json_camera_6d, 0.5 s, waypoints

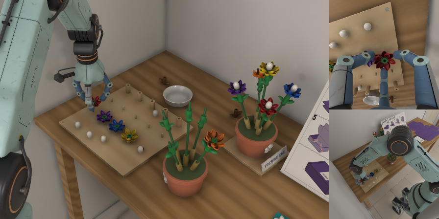R -218 -28 1304, -1 76 65, 1 -65 76, 45, tips 0 -31 146, 27 15 146, -26 15 146. Base. Camera 1658, 2 -77 -64
{"arm": {"position": [-0.218, -0.028, 1.304], "rotation": [-1.000, -0.012, 0.000, 0.007, -0.647, 0.762], "gripper": 0.045, "thumb": [0.000, -0.031, 0.146], "index": [0.027, 0.015, 0.146], "middle": [-0.026, 0.015, 0.146]}, "base": [0.000, 0.000, 0.000]}

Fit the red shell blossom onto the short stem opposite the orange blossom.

{"arm": {"position": [-0.152, -0.060, 1.184], "rotation": [-0.995, 0.072, 0.061, 0.009, -0.572, 0.820], "gripper": 0.035, "thumb": [0.000, -0.027, 0.145], "index": [0.021, 0.012, 0.144], "middle": [-0.021, 0.012, 0.144]}, "base": [0.000, 0.000, 0.000]}
